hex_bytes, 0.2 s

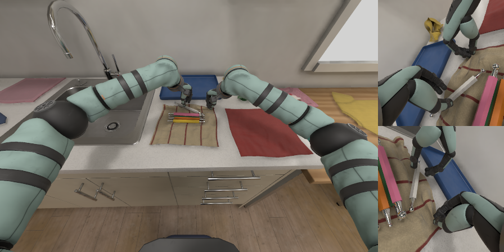R 100 368 456, 0 100 0, -38 0 92, 0, tips 13 39 103, 18 46 105, 3 43 104. L -13 348 468, 0 100 0, -50 0 -87, 20, tips 13 -23 105, 17 -56 105, 3 -56 105. Base. Head 0 35. Camera 1294, 0 73 68, 100 0 0

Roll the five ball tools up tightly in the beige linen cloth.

800800800800800800FFF8008008008008008008008008008257F384E7FE801830C0B800800800800800800800800800800800800800800
